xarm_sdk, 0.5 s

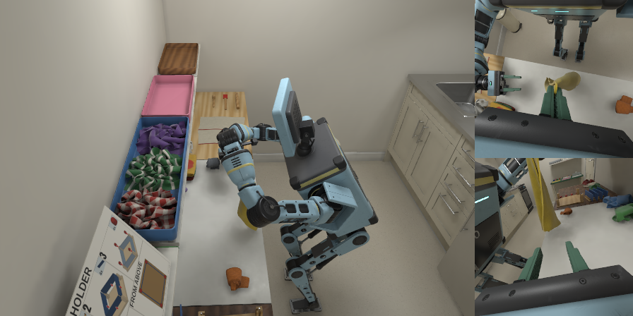R 456 -139 189, -19 92 -34, 98 20 -1, 46. L 418 79 383, -32 -29 -90, 0 95 -31, 3. Base. Camera 518 1239 1348, -5 -78 -62, -100 5 2
right.set_servo_cartesian([455.9, -138.8, 188.6, -177.6, -70.2, 99.0])
right.set_gripper_position(355)
left.set_servo_cartesian([418.4, 79.0, 382.8, -161.3, -17.7, 174.2])
left.set_gripper_position(25)
base.move(0.0, 0.0, 0.0)

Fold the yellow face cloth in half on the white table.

right.set_servo_cartesian([455.8, -138.9, 188.8, -177.5, -70.2, 98.9])
left.set_servo_cartesian([418.5, 78.7, 382.8, -161.4, -17.7, 174.3])
left.set_gripper_position(34)
base.move(-0.1, 0.1, 0.0)
